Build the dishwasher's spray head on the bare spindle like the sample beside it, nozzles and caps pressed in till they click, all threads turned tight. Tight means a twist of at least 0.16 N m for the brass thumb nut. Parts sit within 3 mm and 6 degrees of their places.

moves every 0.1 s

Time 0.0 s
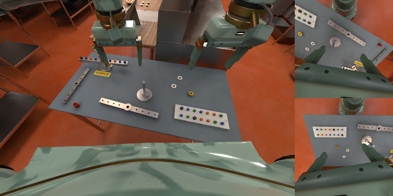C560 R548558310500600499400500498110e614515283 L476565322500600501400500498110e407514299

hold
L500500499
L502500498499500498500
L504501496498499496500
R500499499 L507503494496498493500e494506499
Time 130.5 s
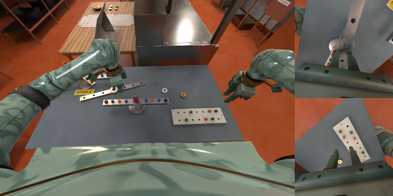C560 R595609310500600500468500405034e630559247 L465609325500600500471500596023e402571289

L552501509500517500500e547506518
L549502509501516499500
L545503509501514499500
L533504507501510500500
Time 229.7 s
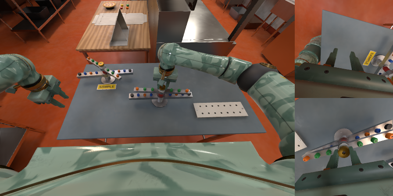C560 R518617332500600500402500521033e584560300 L396609306500600500498500600039e363557242

R499499500500555500500
R499499500500556500500e501493502
R499499500500551500511
R499499500500532500500
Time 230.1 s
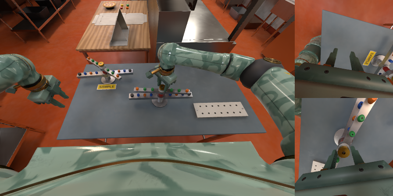C560 R518617332500600500444500583044e584557301 L396609306500600500498500600039e363557242

R500499500500512500500
hold
hold
hold
hold
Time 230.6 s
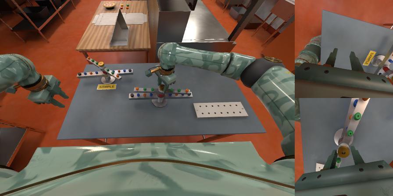C560 R518617332500600500448500585044e584556302 L396609306500600500498500600039e363557242

R500500499500477500500
R500500499500454500500
R500500500500445500500
R500500500500445500500e499511496
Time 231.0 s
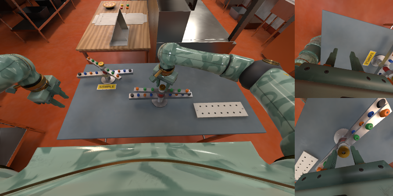C560 R518617332500600500412500547044e584558301 L396609306500600500498500600039e363557242

R500499500500445500500
R500500499500444500500
R500500499501445500500
R500500499501445500500e498510497
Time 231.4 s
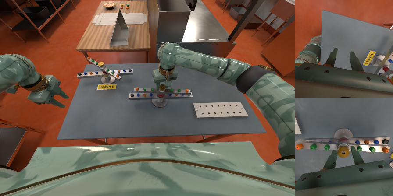C560 R518617332499600500405499468044e584562300 L396609306500600500498500600039e363558242

R501499500500445499500
R501500500500445499500
R500500500500444500500
R500500499500445500500e497510496
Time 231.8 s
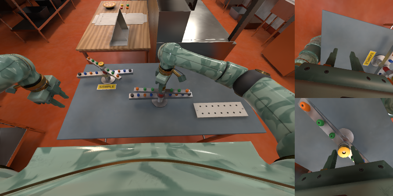C560 R518617332500600500460500409044e583566298 L396609306500600500498500600039e363557242

R500500499500445500500
R500500499500445500500
R500499500501445499500e496509497
R500500500501446499500
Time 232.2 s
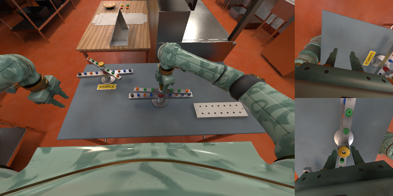C560 R518617332500600500540500408044e582570297 L396609306500600500498500600039e363558242

R500500500500445500500
R500500500500444500500
R501499500500445500500e496510495
R500499499500445500500
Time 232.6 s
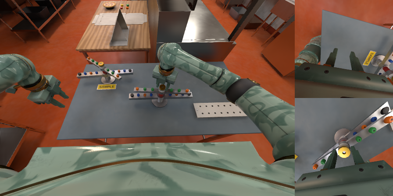C560 R518616332500600500594500467044e580573295 L396609306500600500498500600039e363557242

R500500499500445500500
R500500500500445500500
R500500500500445499500e494510495
R500500499500445500500
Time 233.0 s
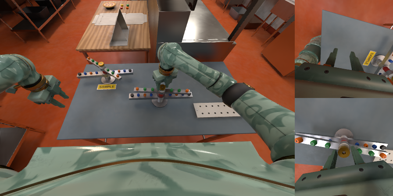C560 R518617332500600500588500547044e578577294 L396609306500600500498500600039e363558242

R500500499500445500500
R501500500500445500500e494510495
R500500500500446500500
R500500499500448500500
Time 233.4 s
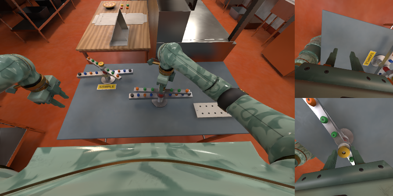C560 R518617332500600500527500596044e576581291 L396609306500600500498500600039e363557242

R500499500501467500500
hold
R500500499500498500500
R500500499500500500460
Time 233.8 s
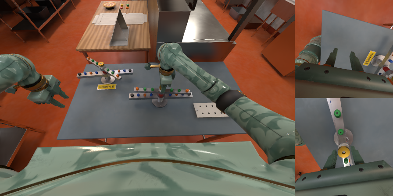C560 R518616332500600500497500600044e575582291 L396609306500600500498500600039e363557242

R500500500500501500460
R500500500500501500460
R500500500500500500490
R500500500500500500490
R500500500500500500490
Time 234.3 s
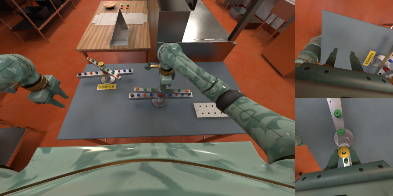C560 R518617332500600500498500600033e575582291 L396609306500600500498500600039e363557242

R500500500500504500500
R500500500500523500500e501497501
R500500500500543500500
R500500500500553500500
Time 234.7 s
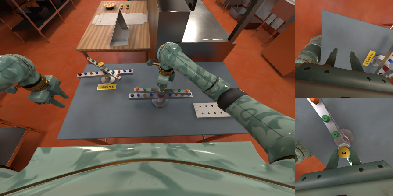C560 R518617332500600500540500592033e576581292 L396609306500600500498500600039e363558242

R500500500500555500500e506492505
R500500500500555500500
R500500500500555500500
R500500500500555501500e505493503
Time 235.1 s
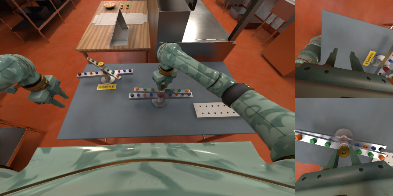C560 R518617332500600500594500534033e578576294 L396609306500600500498500600039e363558242

R500500500500555501500
R500500500501556500500
R500499500501555500500
R500499500501555501500e503494502
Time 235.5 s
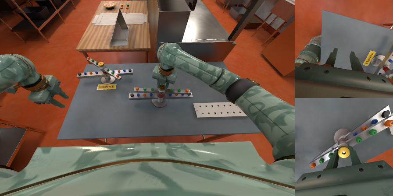C560 R518617332500600500589499454033e580572296 L396609306500600500498500600039e363558242

R499499500501556501500
R499499500501555500500
R499499500501555500500
R499499500501555501500e504494503
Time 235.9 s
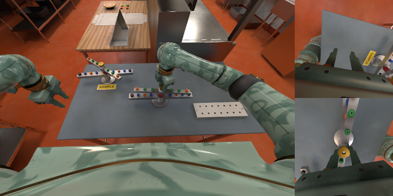C560 R518617332500600499526499403033e581569297 L396609306500600500498500600039e363558242

R499499500501555500500
R499499500501555500500
R499499500501556500500
R499499500501556500500e502494502
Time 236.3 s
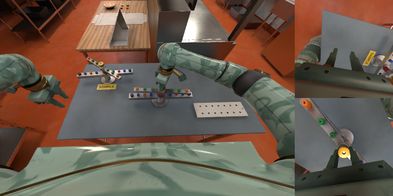C560 R518617332500600499447499415033e583565299 L396609306500600500498500600039e363557242

R499499500501555500500
R499499500501555500500
R499499500501555500500
R499499500501555500500
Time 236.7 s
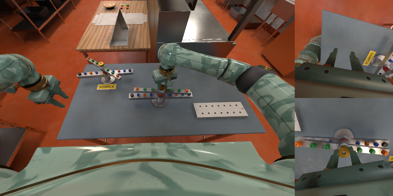C560 R518617332500600499402500481033e584562300 L396609306500600500498500600039e363557242

R499499500501555500500e500494502
R499499500501556500500
R499499500500555500500
R499499500500555500500
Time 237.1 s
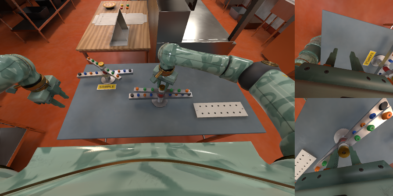C560 R518617332500600500419500559033e584559301 L396609306500600500498500600039e363558242

R499499500500551500511
R499499500500532500500
R499499500500512500500
hold
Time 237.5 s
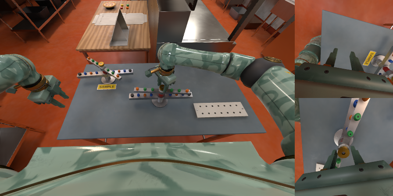C560 R518617332500600500449500586044e585556302 L396609306500600500498500600039e363558242

hold
hold
hold
R500500500500477500500e500507498
R501500500500454500500
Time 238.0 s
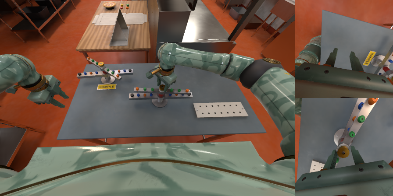C560 R518617332500600500430500571044e584557301 L396609306500600500498500600039e363557242

R501500499500446500500
R500499500501445500500
R500500499501444500500
R500500499500444499500e498510497
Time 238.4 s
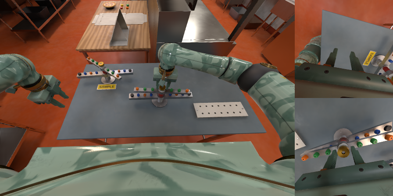C560 R518617332499600500400499498044e584560300 L396609306500600500498500600039e363557242

R500500500500445499500
R500500500500445500500
R500499500500445500500
R501500499500445499500e497510496
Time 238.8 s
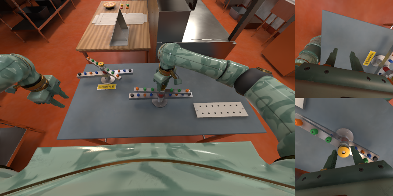C560 R518617332500600500434500425044e583564299 L396609306500600500498500600039e363557242

R500500499500445499500
R500500499500445500500
R500500500500445500500
R501500500500445500500
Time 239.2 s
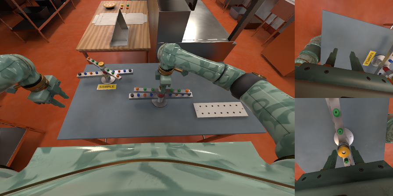C560 R518617332500600499509499400044e582568298 L396609306500600500498500600039e363558242

R501499500500445500500e497510496
R500499500500444500500
R500500500501445500500
R500500499501445500500
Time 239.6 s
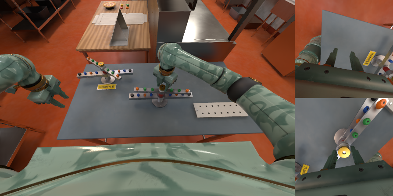C560 R519617332500600500580500439044e581571296 L396609306500600500498500600039e363557242

R500500499500445500500e495509496
R500500500500445500500
R500500500500445499500
R500500499500444499500e495509496
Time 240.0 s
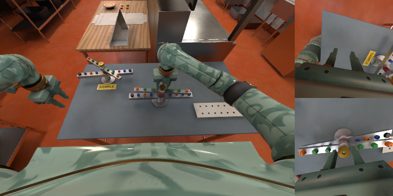C560 R518617332501600500598500517044e579575295 L396609306500600500498500600039e363558242

R500499499500445500500
R500500499500446500500
R500500500500445500500e494510494
R501500500500444500500
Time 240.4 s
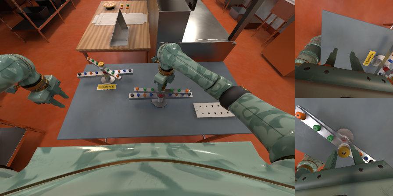C560 R518617332500600500555500584044e577579293 L396609306500600500498500600039e363558242

R500500499500444500500
R500500499500448500500e494509495
R500499500500468500500
hold
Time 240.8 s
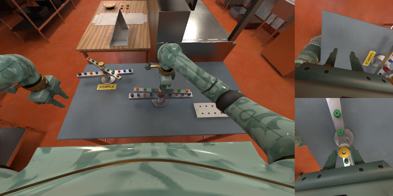C560 R518617332500600500498500600044e575582291 L396609306500600500498500600039e363558242

hold
R500500500500500500460
R500500500500500500460
R500500500500500500466
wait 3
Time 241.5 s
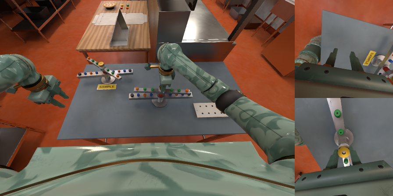C560 R518617332500600500498500600034e575582291 L396609306500600500498500600039e363558242

R500500500500504500500
R500500500500522500500
R501500500500542500500
R501500500500551500500e505493504
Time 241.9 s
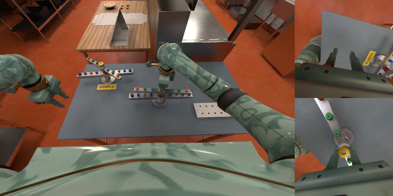C560 R518617332500600500530500596033e576580292 L396609306500600500498500600039e363558242

R501500500501552500500
R500500499501553500500
R500500499500553500500
R500500499500553500500e504494503
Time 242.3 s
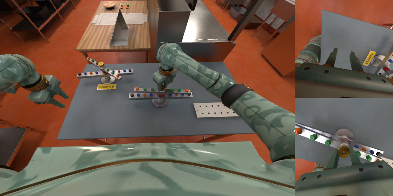C560 R518617332500600500588500547033e578577294 L396609306500600500498500600039e363558242

R500500499500553500500
R500500499500553500500
R500500499500552500500
R500500499500553500500e503494503
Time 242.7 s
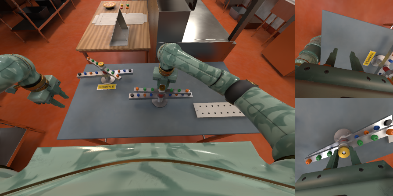C560 R518617332500600500595500470033e580573295 L396609306500600500498500600039e363557242

R499500499500553500500
R499500499500553500500
R499500499501554500500
R499500499501553500500e503494502
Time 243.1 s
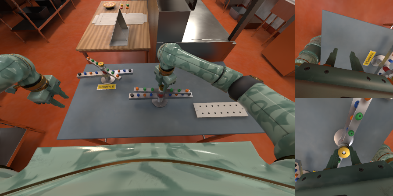C560 R518617332500600500545499411033e582569297 L396609306500600500498500600039e363557242

R499500500501553501500
R499500500501553501500
R499500500501553500500
R499500500500553500500
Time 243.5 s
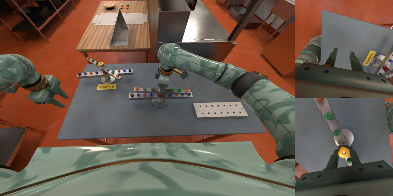C560 R519617332500600499469500405033e583566298 L396609306500600500498500600039e363557242

R499500500501552500500e501495502
R499499500501542500500
R499499500501532500500
R499499500501527500500
